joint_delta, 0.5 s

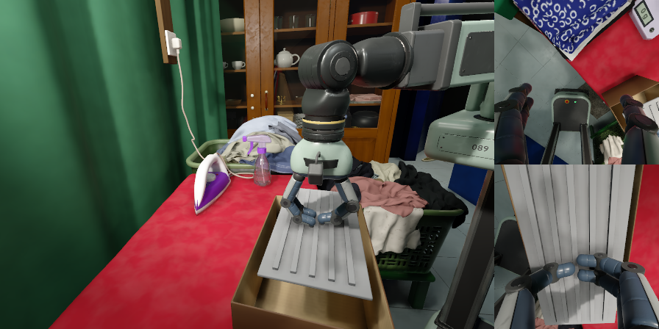R joints 22 87 34 0 -87 34, 472 -337 151, 0 0 -100, 56 -83 0, 2, tips 0 -11 130, 12 8 131, -12 8 131. L joints -19 99 241 0 -99 109, 669 -39 281, 0 0 -100, 0 -100 0, 126, tips 0 75 145, 12 -74 147, -12 -74 147. Torso joints 630. Camera 774 -126 386, -57 -75 -34, -79 61 -4

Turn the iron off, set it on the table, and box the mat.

R500403511500596500498t500507496i500495497m500495497
